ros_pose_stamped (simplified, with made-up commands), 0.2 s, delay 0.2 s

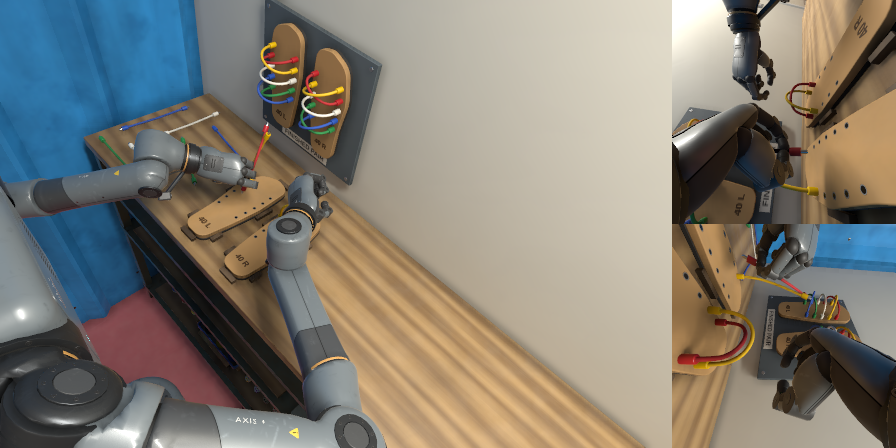R 630 5 136, 86 -1 -50, 19 93 30, 8, tips 17 29 108, 25 64 109, 6 44 75, -13 40 67. L 550 178 86, 72 11 -69, -44 84 -32, 0, tips 18 -37 108, 24 -51 109, 6 -45 63, -14 -43 57. Base. Camera 166 -424 779, 51 42 -75, 75 -65 15
right_pose: {position: {x: 0.6303, y: 0.0046, z: 0.1364}, orientation: {x: 0.161, y: 0.852, z: 0.085, w: 0.491}}
right_gripper: {position: 0.0083}
right_thumb: {thumb_x: 0.0174, thumb_y: 0.0292, thumb_z: 0.1079}
right_index: {index_x: 0.0255, index_y: 0.0639, index_z: 0.1092}
right_middle: {middle_x: 0.0056, middle_y: 0.0440, middle_z: 0.0751}
right_ring: {ring_x: -0.0131, ring_y: 0.0404, ring_z: 0.0665}
left_pose: {position: {x: 0.5501, y: 0.1783, z: 0.0856}, orientation: {x: -0.278, y: 0.876, z: -0.060, w: 0.390}}
left_gripper: {position: 0.0000}
left_thumb: {thumb_x: 0.0181, thumb_y: -0.0375, thumb_z: 0.1075}
left_index: {index_x: 0.0243, index_y: -0.0509, index_z: 0.1089}
left_middle: {middle_x: 0.0056, middle_y: -0.0449, middle_z: 0.0632}
left_ring: {ring_x: -0.0135, ring_y: -0.0426, ring_z: 0.0567}
base: {forward: 0.0000, left: 0.0000, turn_left: 0.000}

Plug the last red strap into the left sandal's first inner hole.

right_pose: {position: {x: 0.6306, y: 0.0045, z: 0.1362}, orientation: {x: 0.161, y: 0.852, z: 0.085, w: 0.491}}
right_gripper: {position: 0.0085}
right_thumb: {thumb_x: 0.0171, thumb_y: 0.0283, thumb_z: 0.1072}
right_index: {index_x: 0.0254, index_y: 0.0647, index_z: 0.1085}
right_middle: {middle_x: 0.0056, middle_y: 0.0439, middle_z: 0.0747}
right_ring: {ring_x: -0.0132, ring_y: 0.0407, ring_z: 0.0666}
left_pose: {position: {x: 0.6070, y: 0.1512, z: 0.1062}, orientation: {x: -0.195, y: 0.845, z: -0.065, w: 0.493}}
left_thumb: {thumb_x: 0.0230, thumb_y: -0.0651, thumb_z: 0.0877}
left_index: {index_x: 0.0223, index_y: -0.0257, index_z: 0.0859}
left_middle: {middle_x: 0.0056, middle_y: -0.0450, middle_z: 0.0632}
left_ring: {ring_x: -0.0134, ring_y: -0.0426, ring_z: 0.0567}
base: {forward: -0.0001, left: 0.0000, turn_left: 0.000}
